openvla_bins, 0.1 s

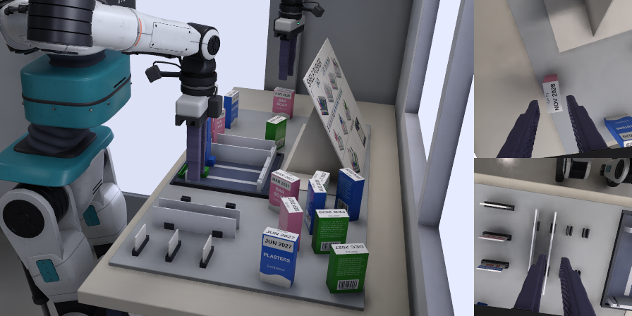R -81 25 1141, -5 90 43, 22 -41 89, 22. L 146 -251 1710, -4 91 42, -41 37 -84, 42. Base. Camera 632, 5 -91 -42

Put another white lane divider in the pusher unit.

128 128 127 128 128 128 43 128 128 128 128 128 128 84 128 128 128
